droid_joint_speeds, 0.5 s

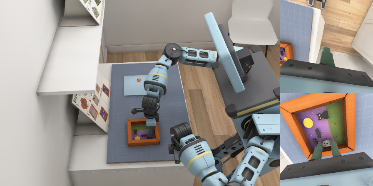R joints 130 8 -114 83 -74 70 68, 521 -9 41, 0 0 -100, 2 -100 0, 27. L joints 119 58 -81 124 97 -99 67, 412 254 134, 1 0 -100, 0 100 0, 0. Torso joints 407. Base. Camera 580 979 1279, -1 -72 -70, -100 3 -2

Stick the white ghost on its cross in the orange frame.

[-0.04, -0.01, -0.02, -0.01, -0.03, -0.03, 0.01, 0.79, 0.00, 0.00, 0.00, 0.00, 0.00, 0.00, 0.00, 1.00, 0.000, 0.000, 0.000, 0.000]
